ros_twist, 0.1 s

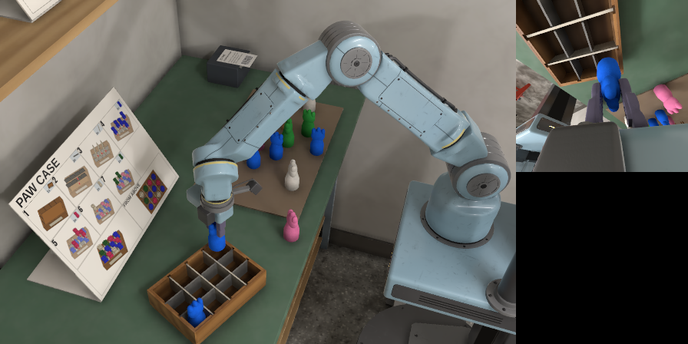R 552 257 932, 1 -1 -100, 91 -41 1, 23. Base. Camera 202 998 1866, 24 -69 -68, -94 -34 1

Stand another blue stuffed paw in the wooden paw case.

twist: {linear: {x: 0.001, y: 0.000, z: -0.123}, angular: {x: 0.00, y: 0.00, z: 0.00}}
gripper: {position: 0.018}
cmd_vel: {linear: {x: 0.000, y: 0.000}, angular: {z: 0.00}}
